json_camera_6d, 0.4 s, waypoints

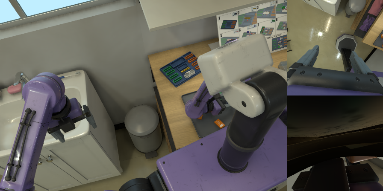R 416 22 1125, 91 -18 36, -37 -74 56, 51. L -205 107 724, 14 56 82, 91 -40 12, 94. Base. Camera 1827, -14 -56 -82
{"right": {"position": [0.416, 0.022, 1.125], "rotation": [-0.166, 0.650, 0.742, -0.369, -0.739, 0.564], "gripper": 0.051}, "left": {"position": [-0.205, 0.107, 0.724], "rotation": [-0.392, -0.727, 0.564, 0.909, -0.400, 0.116], "gripper": 0.094}, "base": [0.000, 0.000, 0.000]}

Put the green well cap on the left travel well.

{"right": {"position": [0.392, 0.015, 1.098], "rotation": [-0.169, 0.646, 0.745, -0.370, -0.742, 0.559], "gripper": 0.051}, "left": {"position": [-0.206, 0.106, 0.724], "rotation": [-0.400, -0.722, 0.565, 0.906, -0.406, 0.122], "gripper": 0.094}, "base": [0.000, 0.000, 0.000]}
